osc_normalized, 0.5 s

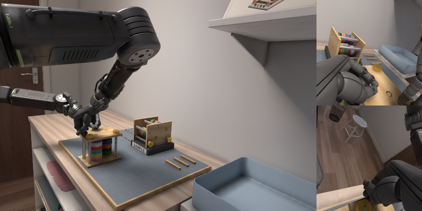R 429 35 140, 0 0 -100, -52 86 0, 0, tips 24 54 94, 15 40 99, 4 40 103, -11 42 102, -24 44 91. L 500 82 141, -33 -83 -46, -93 38 -1, 0, tips 14 -38 103, 20 -45 106, 5 -38 104, -9 -35 51, -18 -34 46. Base. Camera 52 -617 401, 75 63 -20, 65 -76 6

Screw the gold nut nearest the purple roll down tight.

[-0.002, 0.000, 0.093, 0.000, 0.000, 0.000, 0.94, -0.016, -0.052, 0.033, -0.002, 0.070, 0.016, -0.001, 0.003, 0.010, 0.000, 0.000, 0.000, 0.000, 0.000, 0.000, 0.000, 0.000, 0.000, 0.000, 0.000, 0.000, 1.00, 0.000, 0.000, 0.000, 0.000, 0.000, 0.000, 0.000, 0.000, 0.000, 0.000, 0.000, 0.000, 0.000, 0.000, 0.000, 0.000, 0.000, 0.000]
